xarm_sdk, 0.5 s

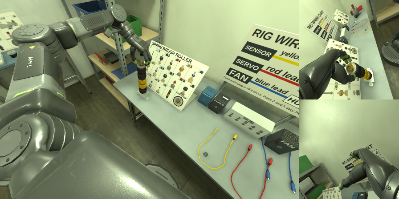R 411 -297 438, 46 89 0, 82 -42 39, 96, tips 15 -12 123, 21 106 124, 4 106 125, -13 107 122, -28 104 102. L 484 357 263, 0 -4 -100, -15 99 -4, 45, tips 15 -17 124, 24 -77 125, 6 -77 125, -10 -41 66, -21 -39 60. Base. Head 31 52. Camera 57 40 621, 53 32 -79, 52 -85 0
right.set_servo_cartesian([411.2, -297.3, 437.8, 90.3, -66.9, 152.5])
right.set_gripper_position(850)
right.move_thumb(15.0, -12.0, 123.1)
right.move_index(21.1, 105.6, 124.2)
right.move_middle(4.0, 106.2, 125.3)
right.move_ring(-12.5, 106.7, 121.6)
right.move_little(-28.1, 104.4, 102.2)
left.set_servo_cartesian([483.8, 356.6, 263.1, -177.9, -0.3, -171.5])
left.set_gripper_position(394)
left.move_thumb(14.9, -17.2, 124.3)
left.move_index(23.9, -76.6, 125.0)
left.move_middle(6.5, -76.8, 125.1)
left.move_ring(-9.8, -40.5, 65.6)
left.move_little(-21.1, -39.4, 59.6)
base.move(0.0, 0.0, 0.0)
head.move(31.4, 51.7)

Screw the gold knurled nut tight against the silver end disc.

right.set_servo_cartesian([410.9, -297.5, 437.8, 90.5, -67.0, 152.3])
right.move_thumb(14.9, -11.9, 123.1)
left.set_servo_cartesian([483.3, 355.8, 265.0, -177.3, -0.2, -155.5])
left.set_gripper_position(82)
left.move_thumb(14.9, -33.5, 124.4)
left.move_index(24.0, -59.9, 125.1)
left.move_middle(6.5, -59.9, 125.3)
left.move_ring(-9.8, -40.5, 65.9)
left.move_little(-20.8, -39.4, 59.7)
base.move(0.0, -0.1, 0.0)
head.move(31.6, 51.6)
